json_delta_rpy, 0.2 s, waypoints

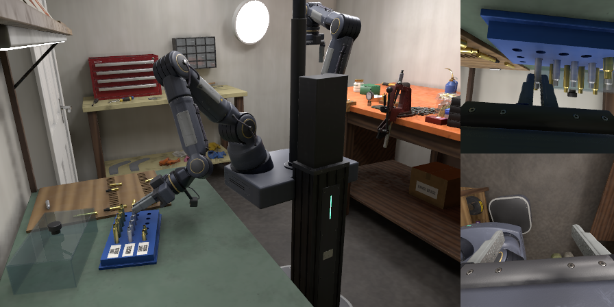R 301 -347 408, 0 0 -100, 0 -100 0, 110. L -70 625 66, 32 81 -50, -93 36 0, 10. Base. Camera -1065 839 547, 84 -45 -31, -48 -87 -4

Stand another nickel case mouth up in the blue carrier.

{"right": {"position": {"x": 0.1, "y": 0.1, "z": 0.0}}, "left": {"position": {"x": 0.2, "y": 0.1, "z": -5.3}, "rotation": {"roll": -0.1, "pitch": 0.0, "yaw": 0.0}, "grip": 0.00}}
